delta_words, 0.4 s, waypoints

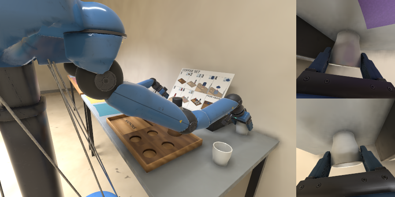R 556 377 731, 59 75 31, -47 0 88, 72. L 207 376 1216, 74 67 -3, 4 0 100, 72. Base. Camera 1233, 1 30 96, 100 -2 0

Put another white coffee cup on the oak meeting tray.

R left 1 up 99 tipaway 0 close 6 L up 100 tipaway 0 close 6 B500500500
